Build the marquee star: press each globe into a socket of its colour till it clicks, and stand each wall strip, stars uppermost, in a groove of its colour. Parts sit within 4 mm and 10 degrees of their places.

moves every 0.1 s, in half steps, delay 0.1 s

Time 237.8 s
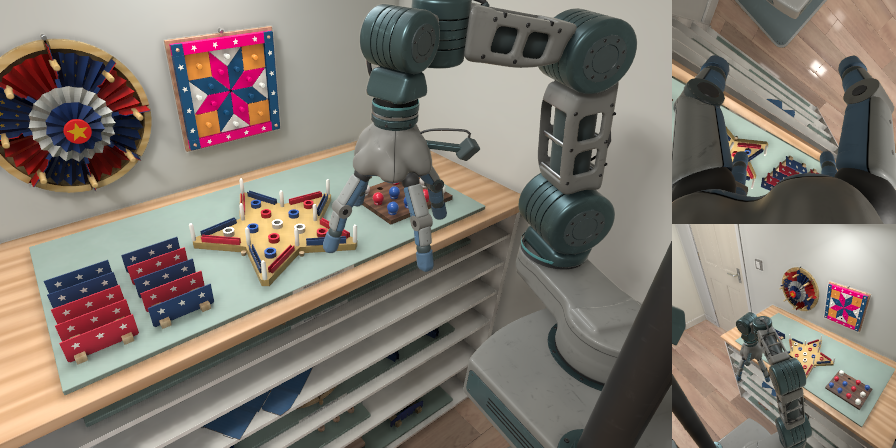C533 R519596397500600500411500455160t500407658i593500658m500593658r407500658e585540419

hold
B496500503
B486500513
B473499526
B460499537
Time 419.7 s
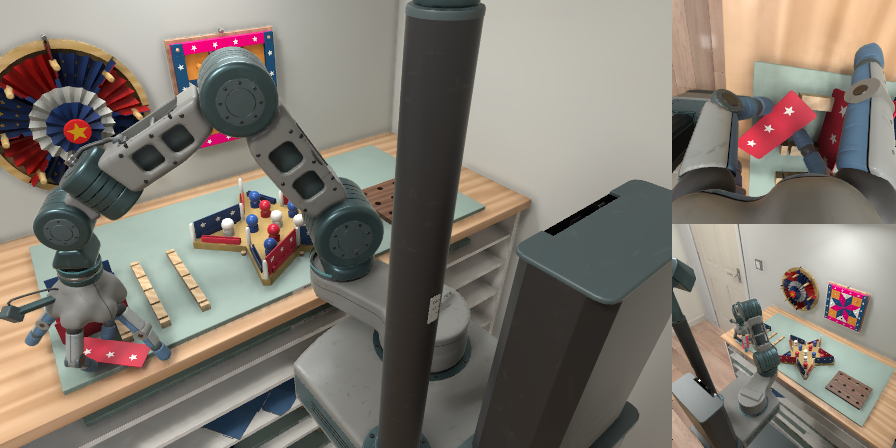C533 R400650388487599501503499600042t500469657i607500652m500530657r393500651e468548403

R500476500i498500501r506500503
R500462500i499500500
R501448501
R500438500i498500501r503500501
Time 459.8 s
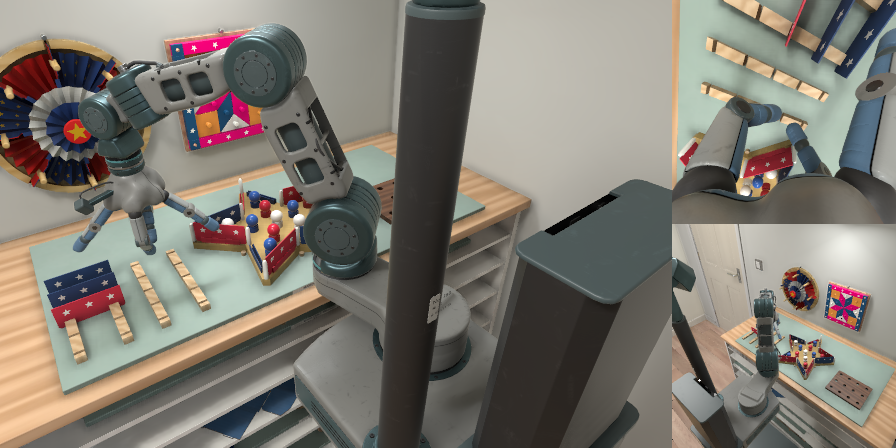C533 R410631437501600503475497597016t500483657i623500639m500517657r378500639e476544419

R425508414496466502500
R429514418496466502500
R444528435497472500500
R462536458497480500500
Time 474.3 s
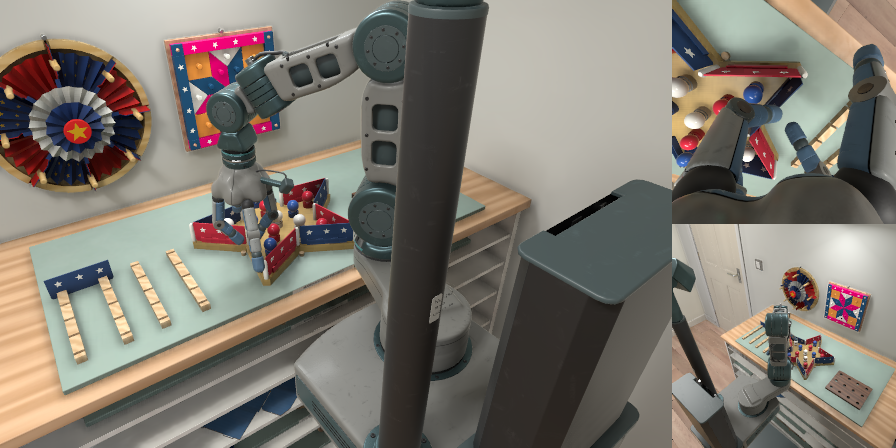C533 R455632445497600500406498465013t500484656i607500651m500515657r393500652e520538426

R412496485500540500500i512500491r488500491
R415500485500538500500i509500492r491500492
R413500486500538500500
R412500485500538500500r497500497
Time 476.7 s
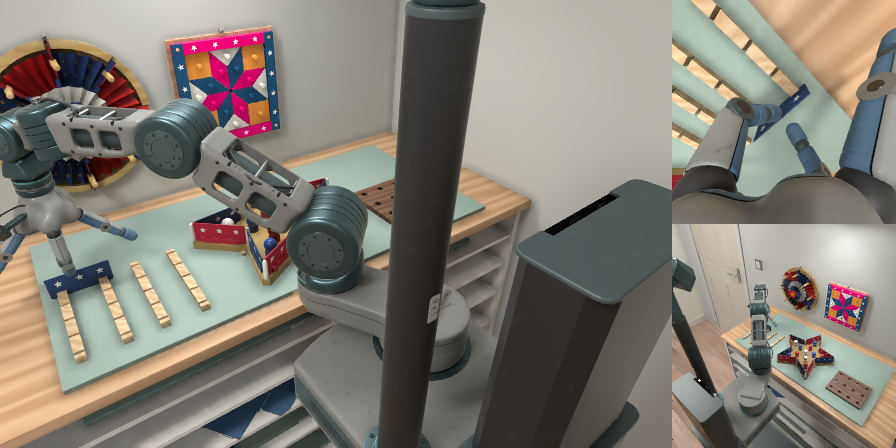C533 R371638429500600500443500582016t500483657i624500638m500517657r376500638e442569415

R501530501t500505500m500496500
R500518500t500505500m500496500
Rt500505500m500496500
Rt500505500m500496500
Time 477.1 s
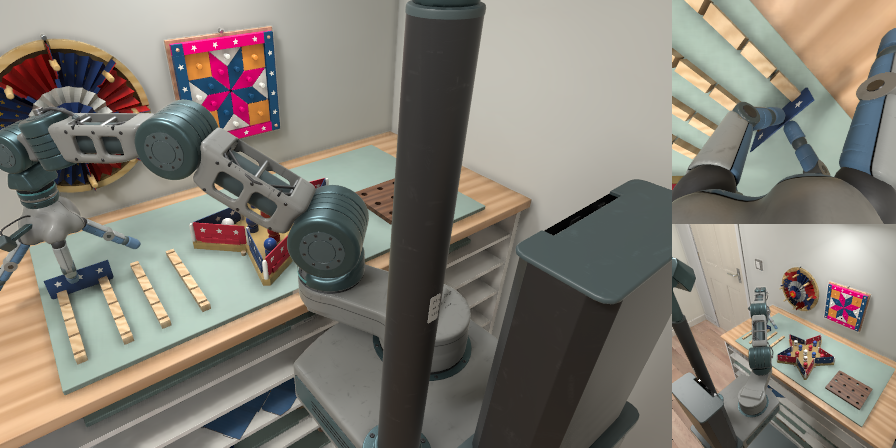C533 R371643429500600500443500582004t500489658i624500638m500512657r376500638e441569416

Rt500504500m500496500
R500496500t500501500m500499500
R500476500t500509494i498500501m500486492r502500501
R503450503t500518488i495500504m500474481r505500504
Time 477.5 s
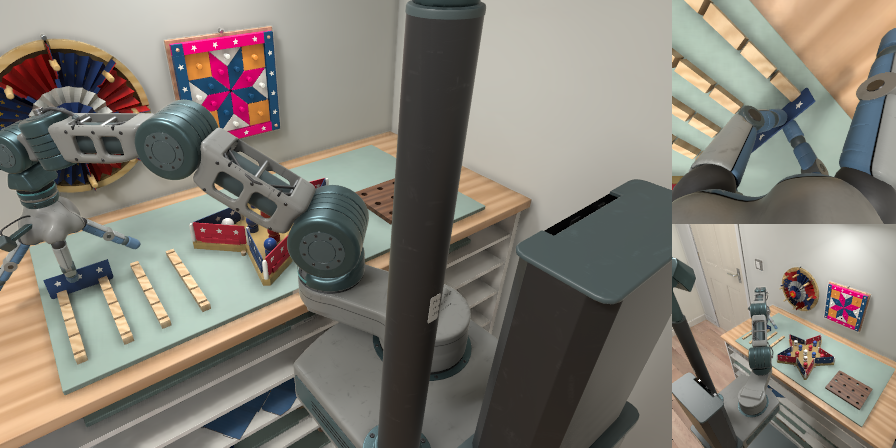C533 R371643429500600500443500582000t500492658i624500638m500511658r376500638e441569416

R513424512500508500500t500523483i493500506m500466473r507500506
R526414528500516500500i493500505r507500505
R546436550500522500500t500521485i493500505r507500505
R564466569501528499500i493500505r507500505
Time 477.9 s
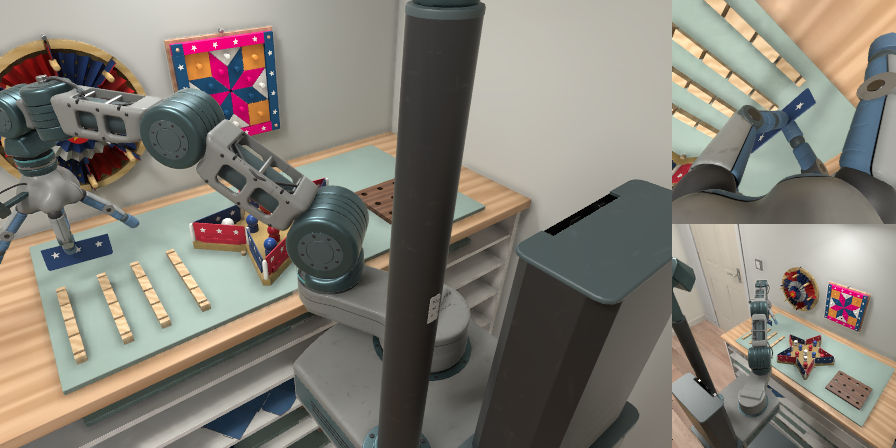C533 R375627433499600500449499586000t500494656i617500644m500508656r383500644e444565416

R575488581500530497500i493500505r507500505
R577498579500530497500i493500505r507500505
R577500579501530499500i493500504r507500504
R575500581501530499500i493500504r507500504e557476541
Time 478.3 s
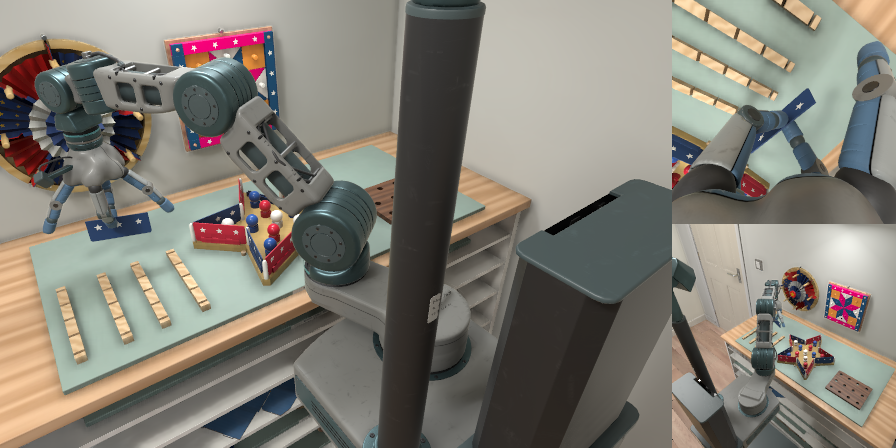C533 R390625450501600501469500595000t500494656i609500650m500508656r391500650e456556424

R575500581500530500500i492500504r508500504e555480541
R577500582500530500500e550482534
R577498579501530499500i494500503r506500503e544484532
R574498579501528499500
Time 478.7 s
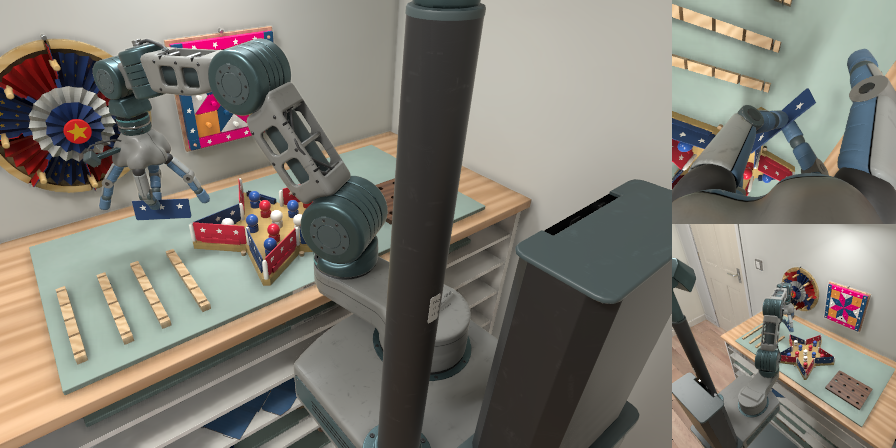C533 R406625467501600501491499600000t500494656i601500654m500508656r399500654e468551432

R575500581501530499500
R575502581501530499500
R574500579501530499500
R575500581501530499500
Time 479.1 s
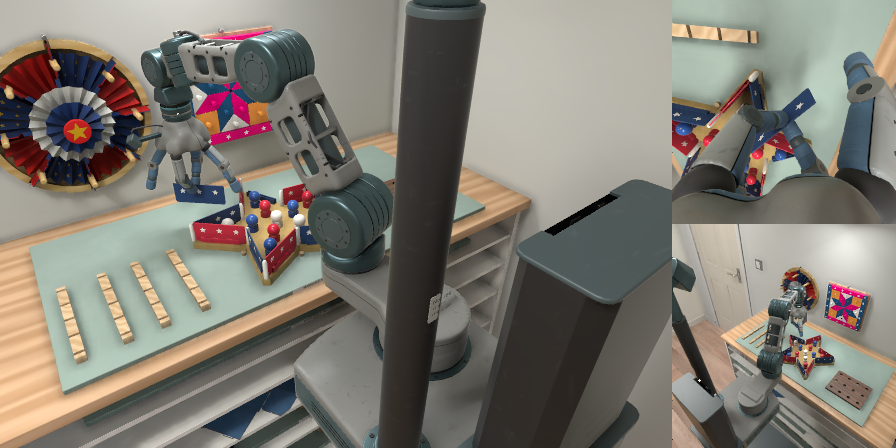C533 R420625482502600502510498599000t500494656i598500655m500508656r402500655e476549439

R575500581501530499500
R574500579501528499500
R575500581501528499500
R572502578501528499500
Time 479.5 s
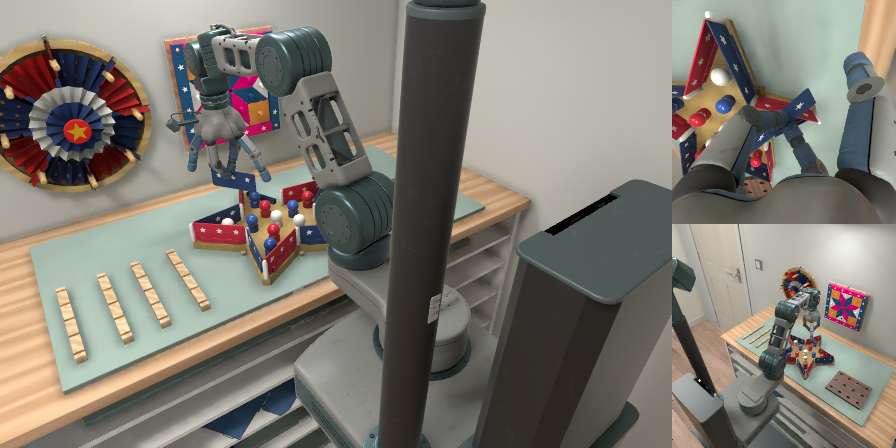C533 R436625499503600502532498595000t500494656i598500655m500508656r402500655e483549446

R561508564500524500500
R546512547500518500500
R525510526503510500500
R506504508503504500500
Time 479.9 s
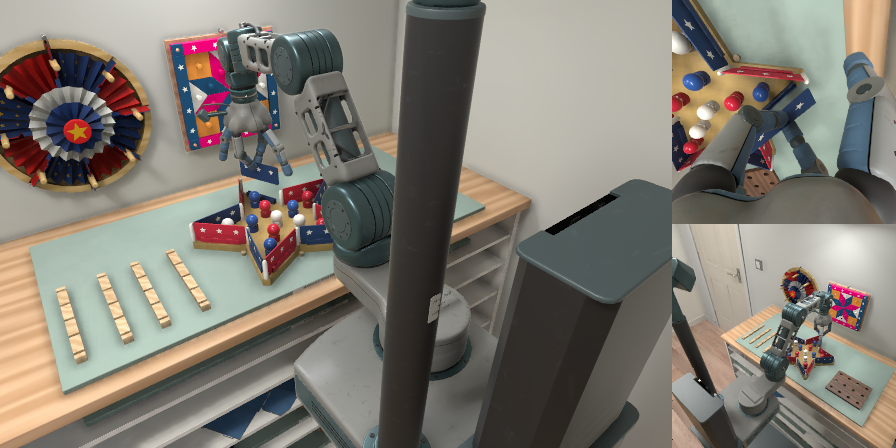C533 R450627514503600501549497587000t500494656i598500655m500508656r402500655e488551454

R499500499
hold
hold
R498514496
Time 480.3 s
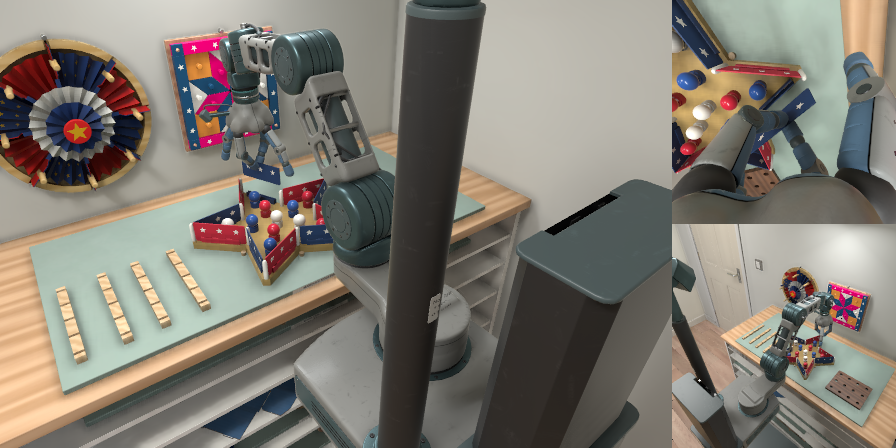C533 R450627514503600502549497587000t500494656i598500655m500508656r402500655e488551454

R498528490497500500500
R495530487
R493526487
R496526490
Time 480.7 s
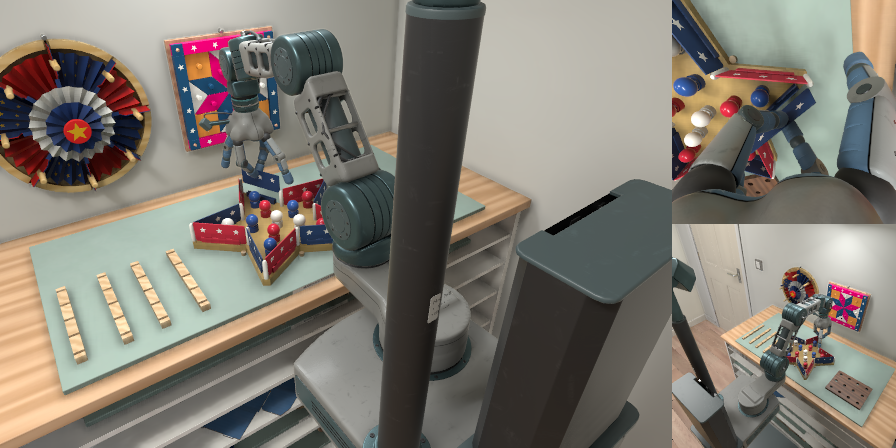C533 R449632512503600501549498587000t500494656i598500655m500508656r402500655e487552454

R498530496
R501532501
R501532501
R500520500t500520486m500467473
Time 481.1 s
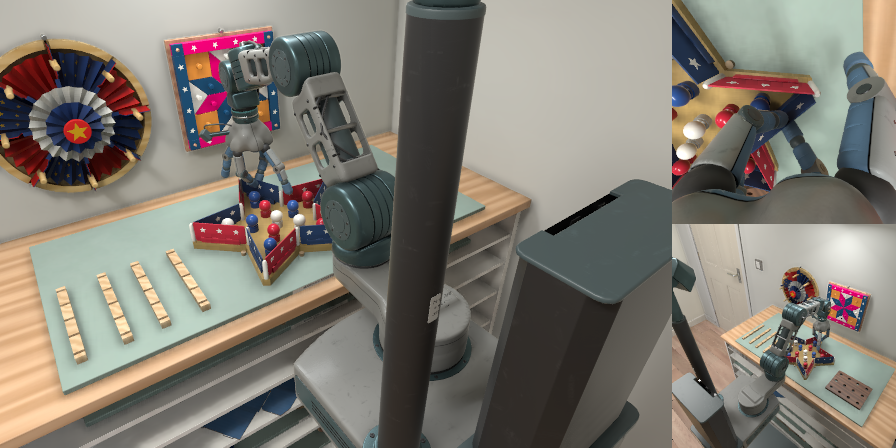C533 R449637512503600501549498587000t500494656i598500655m500508656r402500655e487552454

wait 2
Rt500516490m500474481
R500502500t500505497m500491495
Rt500499500m500501500
R500496500t500497500m500503500
R500474500t500495500m500505500
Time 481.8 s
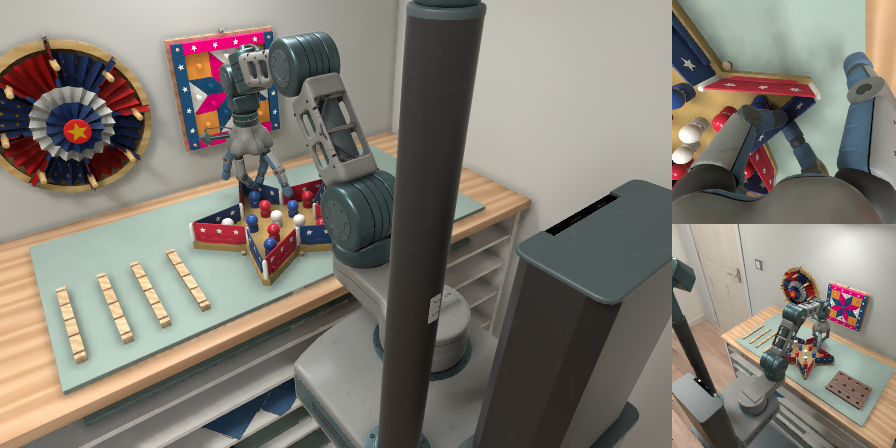C533 R449639512503600501549498587000t500493656i598500655m500509656r402500655e486553455

R501446499t500486500i512500494m500512500r488500494
R503420497i518500489r482500489
R506404494t500491501i515500491m500507501r485500491
R510402484i514500490r486500490
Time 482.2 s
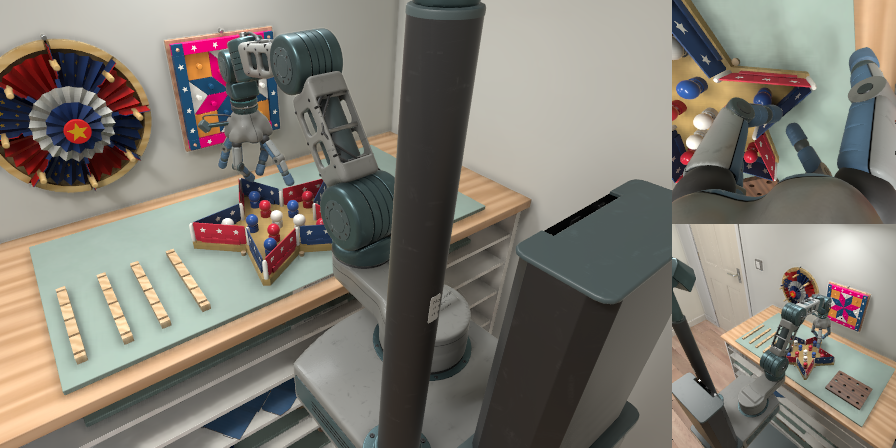C533 R449629511503600501549498587019t500481656i607500651m500519657r393500651e488551453

R516408474t500500501i510500493r490500493
R523432464i508500493r492500493
R525460463i505500495r495500495
R518486476
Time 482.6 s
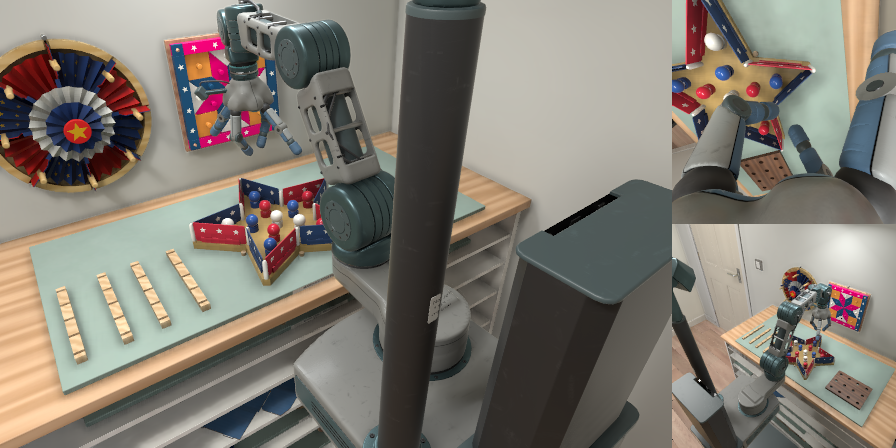C533 R452611506503600501549498587024t500479658i621500641m500522658r379500641e491546447

hold
R500502500
R500500500
hold
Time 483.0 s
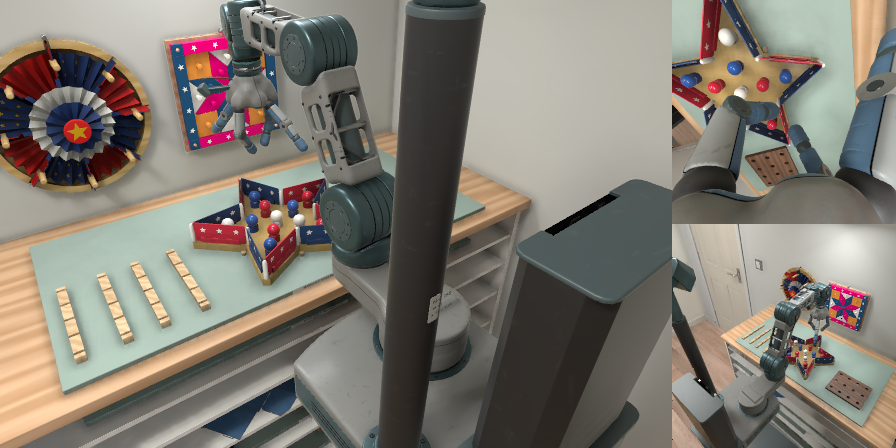C533 R454609503503600501549498587024t500479658i624500639m500522658r376500638e493544444

hold
hold
hold
hold
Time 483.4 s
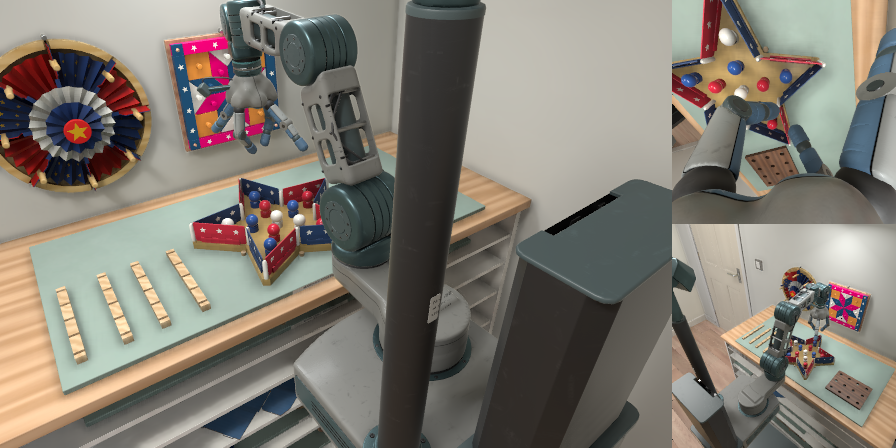C533 R454609503503600501549498587024t500479658i624500639m500522658r376500638e493544444

hold
hold
hold
hold
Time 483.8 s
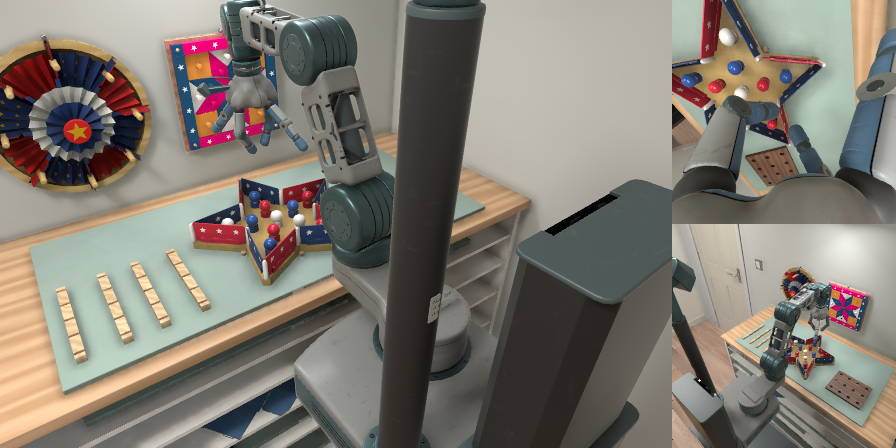C533 R454609503503600501549498587024t500479658i624500639m500522658r376500638e493544444

done
